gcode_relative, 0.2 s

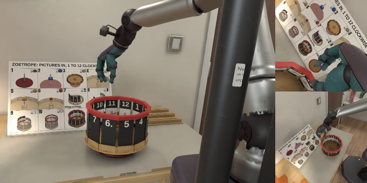R 502 366 255, -9 -6 -99, 70 70 -11, 28, tips 15 25 125, 24 69 125, 6 68 125, -10 40 66, -21 40 59. Base. Camera -407 314 460, 96 -7 -26, -5 -100 8

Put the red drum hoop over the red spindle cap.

G91 G1 X7.9 Y-20.0 Z9.2 A0.0 B0.0 C0.0 S28.9
